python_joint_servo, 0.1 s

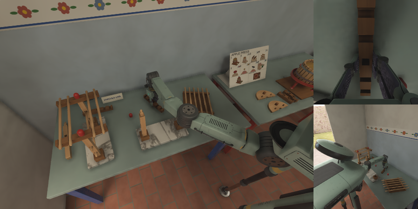R joints -28 89 93 44 89 87 -20, 915 66 762, 0 0 -100, 5 -100 0, 28. Torso joints 619. Base. Camera 349 509 1590, 49 -41 -76, -64 -77 0
arm.servo_j([-0.481, 1.546, 1.624, 0.773, 1.552, 1.519, -0.346])
arm.gripper.move(0.028)
torso.move(0.619)
base.move(0.000, 0.000, 0.000)

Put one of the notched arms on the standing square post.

arm.servo_j([-0.483, 1.555, 1.620, 0.778, 1.548, 1.528, -0.348])
arm.gripper.move(0.017)
